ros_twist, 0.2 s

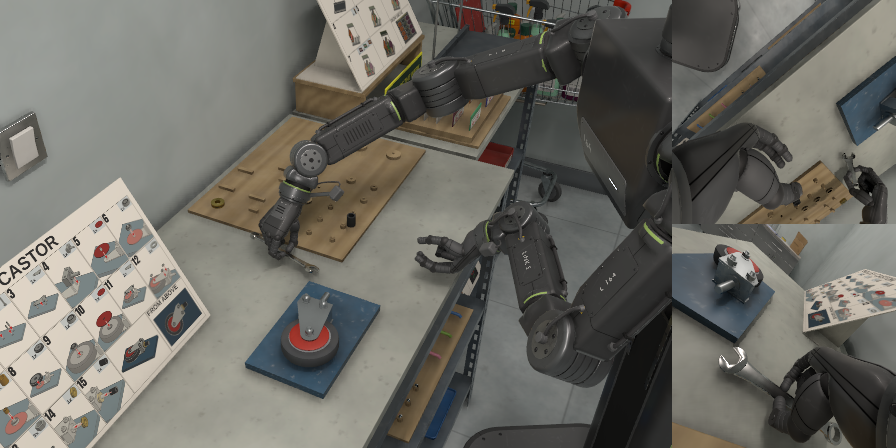R 630 -196 18, 0 0 -100, 67 74 0, 2, tips 15 27 92, 16 46 91, 5 38 53, -9 36 47, -19 34 43. L 363 -137 71, 91 -42 0, 1 1 100, 26, tips 13 -20 104, 20 -58 105, 5 -59 105, -8 -34 55, -18 -33 50. Base. Camera 580 904 938, -4 -79 -61, -100 5 0

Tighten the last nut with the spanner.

right_twist: {linear: {x: -0.017, y: 0.005, z: 0.029}, angular: {x: 0.00, y: 0.10, z: -0.27}}
right_gripper: {position: 0.000}
right_thumb: {thumb_x: 0.000, thumb_y: 0.000, thumb_z: 0.000}
right_index: {index_x: 0.000, index_y: 0.000, index_z: 0.000}
right_middle: {middle_x: 0.000, middle_y: 0.000, middle_z: 0.000}
right_ring: {ring_x: 0.000, ring_y: 0.000, ring_z: 0.000}
right_little: {little_x: 0.000, little_y: 0.000, little_z: 0.000}
left_twist: {linear: {x: 0.022, y: -0.006, z: 0.000}, angular: {x: 0.00, y: 0.00, z: 0.00}}
left_gripper: {position: 0.026}
left_thumb: {thumb_x: 0.000, thumb_y: 0.000, thumb_z: 0.000}
left_index: {index_x: 0.000, index_y: 0.000, index_z: 0.000}
left_middle: {middle_x: 0.000, middle_y: 0.000, middle_z: 0.000}
left_ring: {ring_x: 0.000, ring_y: 0.000, ring_z: 0.000}
left_little: {little_x: 0.000, little_y: 0.000, little_z: 0.000}
cmd_vel: {linear: {x: 0.000, y: 0.000}, angular: {z: 0.00}}
